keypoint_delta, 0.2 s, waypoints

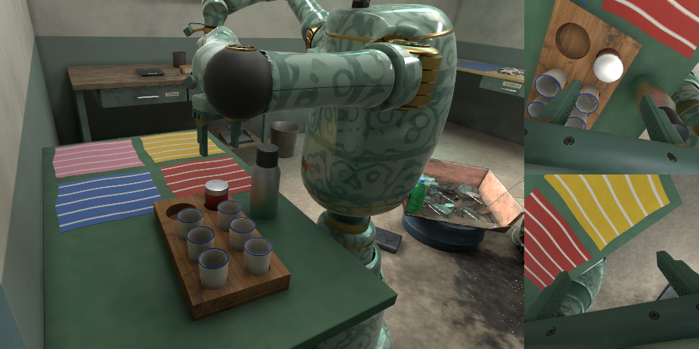R -157 236 1183, -5 100 -1, -11 0 99, 110. L -80 301 723, 0 100 0, 75 0 66, 76. Base. Camera 1297, 3 45 89, 100 -6 0

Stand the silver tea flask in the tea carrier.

R500500500 L527473508503500499503501499 B500500500
